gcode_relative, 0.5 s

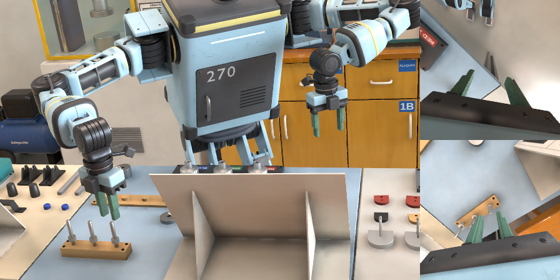R 485 -499 125, -1 0 -100, 84 55 0, 29. L 323 190 111, 0 0 -100, -1 100 0, 68. Base. Camera 1818 -601 862, -88 25 -41, 32 94 -12

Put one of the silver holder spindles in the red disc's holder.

T1 G91 G1 X1.5 Y-1.8 Z-49.1
